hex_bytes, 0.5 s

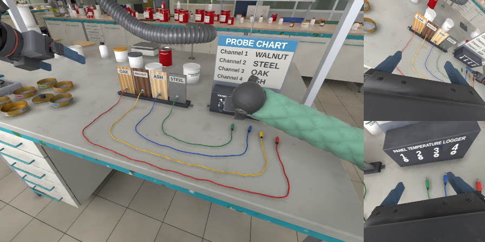R 216 372 569, 17 68 72, 97 1 -24, 110. L -338 162 498, 23 59 77, 97 -22 -13, 110. Camera 1375, 0 59 80, 100 0 0

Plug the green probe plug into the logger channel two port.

7837FF8B7758859864000800800800800800800000
